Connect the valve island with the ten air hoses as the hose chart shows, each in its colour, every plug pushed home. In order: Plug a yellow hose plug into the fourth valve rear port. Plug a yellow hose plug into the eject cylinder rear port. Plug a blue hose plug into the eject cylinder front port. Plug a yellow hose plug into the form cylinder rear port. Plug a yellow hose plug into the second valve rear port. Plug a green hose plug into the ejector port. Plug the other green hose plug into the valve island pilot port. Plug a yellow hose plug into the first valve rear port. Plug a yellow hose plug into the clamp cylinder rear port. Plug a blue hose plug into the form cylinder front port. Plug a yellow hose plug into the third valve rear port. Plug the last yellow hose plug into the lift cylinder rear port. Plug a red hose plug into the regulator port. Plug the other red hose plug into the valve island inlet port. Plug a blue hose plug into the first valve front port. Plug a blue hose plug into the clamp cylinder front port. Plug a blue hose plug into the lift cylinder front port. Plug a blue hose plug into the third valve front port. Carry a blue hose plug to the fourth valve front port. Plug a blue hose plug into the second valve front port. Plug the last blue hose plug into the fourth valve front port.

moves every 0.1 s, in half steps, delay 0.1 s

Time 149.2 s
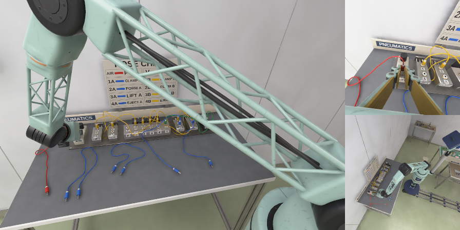C534 R383660436482564575597500523012e455506352

hold
R500504500
R500498500
hold
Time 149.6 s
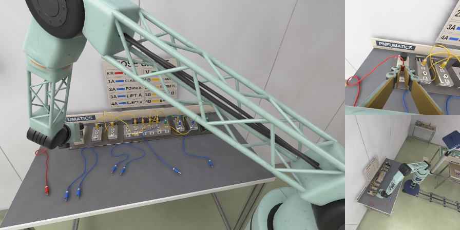C534 R383661436483564575597500523012e455506352

R500498500
R500498500
hold
R500498500500500500514
